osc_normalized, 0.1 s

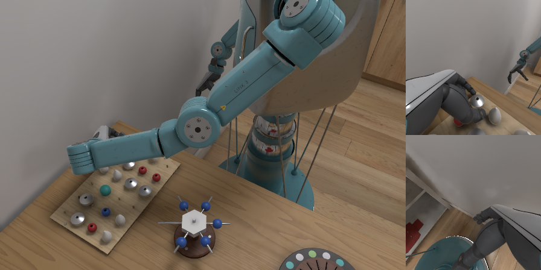R 195 -227 562, -16 77 -61, 78 -28 -56, 96, tips 15 -12 123, 21 106 124, 4 106 125. L 480 140 783, -55 -29 -78, -47 88 0, 24, tips 15 -20 124, 15 -74 125, 6 -43 74. Base. Camera 333 858 1598, -7 -67 -74, -99 10 0

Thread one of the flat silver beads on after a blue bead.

[0.000, 0.000, 0.000, 0.000, 0.000, 0.000, -1.00, 0.000, 0.000, 0.000, 0.000, 0.000, 0.000, 0.000, 0.000, 0.000, 0.000, 0.000, 0.000, 0.000, 0.000, 0.000, 0.58, 0.000, -0.029, 0.000, 0.000, 0.032, 0.000, 0.000, 0.000, 0.000, 0.000, 0.000, 0.000]
